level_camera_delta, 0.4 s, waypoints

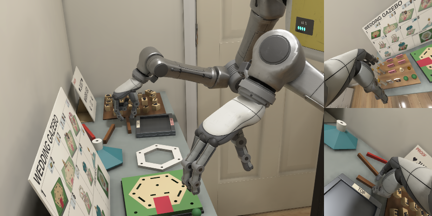R -159 557 1229, 0 100 0, -99 0 -17, 10, tips 16 32 134, 17 69 135, 6 47 80, -11 44 71. L 85 379 574, 0 100 0, 91 0 41, 104, tips 9 10 133, 25 -112 135, 6 -113 135, -11 -113 131. Base. Camera 596, -2 39 92, 100 5 0

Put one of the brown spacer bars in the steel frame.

R500520500500500500494t501504500i500496500m500499500r500500500 L500500500 B500500500
